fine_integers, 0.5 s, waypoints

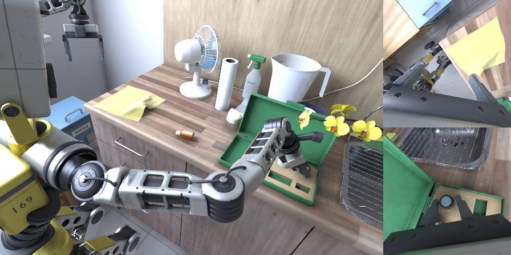R 498 -663 34, 30 -60 -74, -89 -46 0, 43. L 403 223 211, -19 -18 -97, 71 -71 0, 110. Base. Camera -138 -557 573, 69 36 -62, 51 -86 7
49815,-66255,3384,22429,-13692,8591,4259,40345,22273,21072,27915,11553,-3713,11000,0,0,0

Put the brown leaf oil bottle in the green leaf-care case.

49797,-66052,5802,22467,-13671,8652,4559,40317,22253,21132,27915,11553,-3712,11000,-56,10,-5
